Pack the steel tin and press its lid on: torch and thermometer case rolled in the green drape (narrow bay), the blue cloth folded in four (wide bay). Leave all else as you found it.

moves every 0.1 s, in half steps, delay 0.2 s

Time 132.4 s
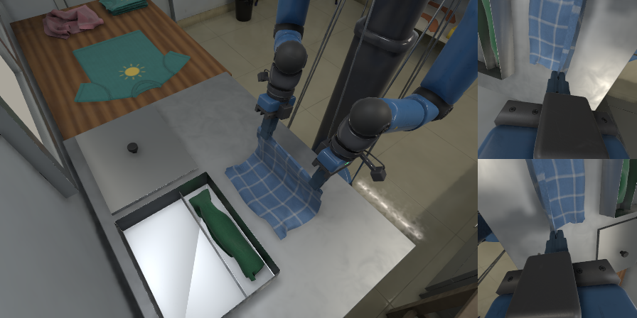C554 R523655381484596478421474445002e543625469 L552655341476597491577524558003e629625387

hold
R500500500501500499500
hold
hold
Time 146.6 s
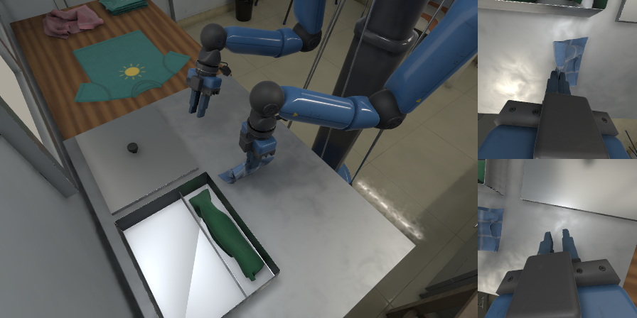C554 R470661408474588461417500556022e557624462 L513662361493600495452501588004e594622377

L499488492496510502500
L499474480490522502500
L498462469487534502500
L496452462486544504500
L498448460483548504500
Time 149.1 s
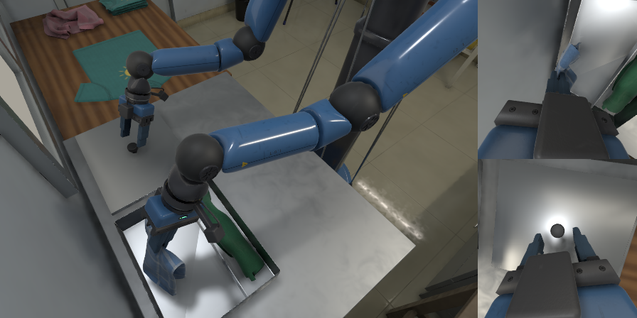C554 R421671387474589461417500556060e510619442 L461640294458585469569552549004e556593349

L501500501
L501500501
hold
hold
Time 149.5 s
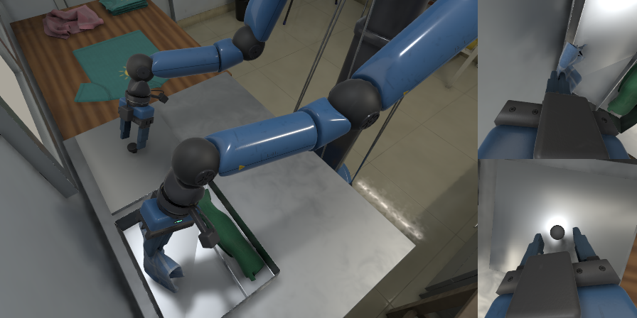C554 R421671387474588461417500556060e510619442 L460639294457585469569553549004e557593349

R501500501
hold
hold
hold
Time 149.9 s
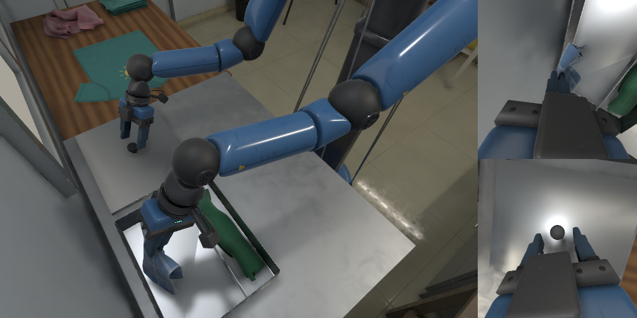C554 R422671387474588461417500556060e510619442 L460640294457585469569553549004e557593349

hold
hold
hold
hold
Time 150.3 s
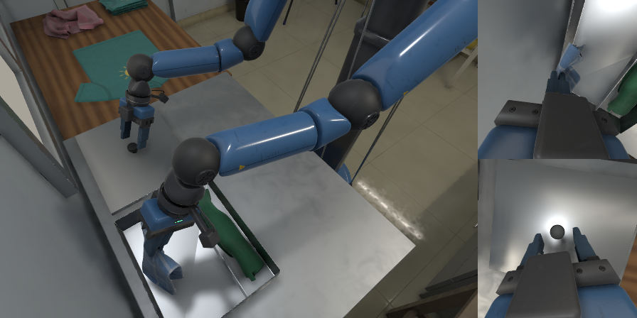C554 R422671387474588461417500556060e510619442 L460640294457585469569553549004e557593349

hold
hold
hold
hold
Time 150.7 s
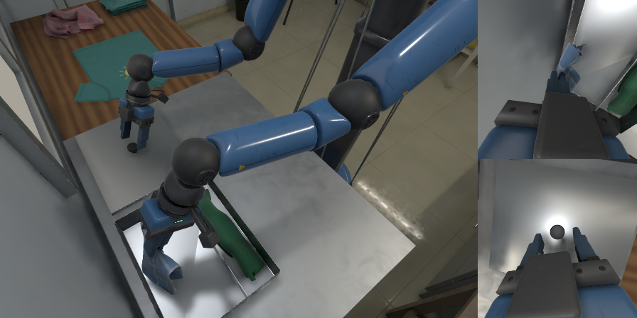C554 R422671387474588461417500556060e510619442 L460640294457585469569553549004e557593349

hold
hold
hold
hold
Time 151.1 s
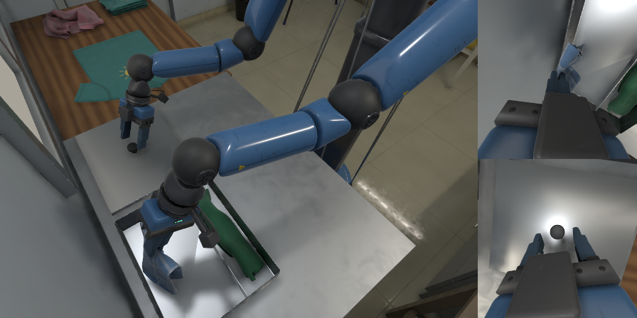C554 R422671387474588461417500556060e510619442 L460640294457585469569553549004e557593349

hold
L488520492495500506500
L481540486490500515500
L488550492490500515500
